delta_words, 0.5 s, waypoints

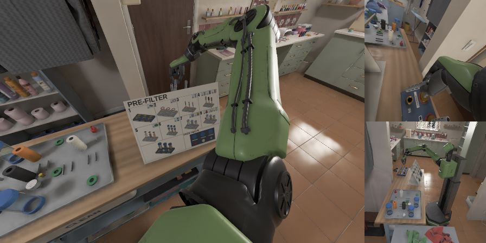R -34 354 610, -9 99 -12, -97 -6 23, 2, tips 15 35 124, 16 60 125, 6 45 63, -10 43 56. Base. Head -49 48. Camera 565, 0 75 66, 100 0 0

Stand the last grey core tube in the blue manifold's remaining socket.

R right 67 down 24 away 68 tipaway 7 cw 10 tipright 4 close 2t502513495i502487496r500500500 B500500500 E500500
